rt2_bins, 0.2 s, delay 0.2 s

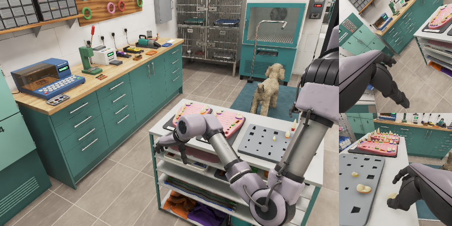R 293 -545 99, -11 46 -88, 99 4 -10, 27, tips 15 17 124, 23 76 125, 5 43 74, -11 40 66, -27 38 59. L 445 380 298, 0 0 -100, -100 0 0, 96, tips 15 12 123, 26 -105 124, 5 -106 125, -16 -106 122, -40 -102 103. Base. Camera -77 859 922, 64 -57 -52, -69 -72 -5

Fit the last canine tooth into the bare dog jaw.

0 128 128 112 128 128 133 200 128 130 128 128 126 128 128 128 128 128 128 128 128 128 128 128 128 128 128 128 128 0 128 128 128 128 128 128 128 128 128 128 128 128 128 128 128 128 128 128
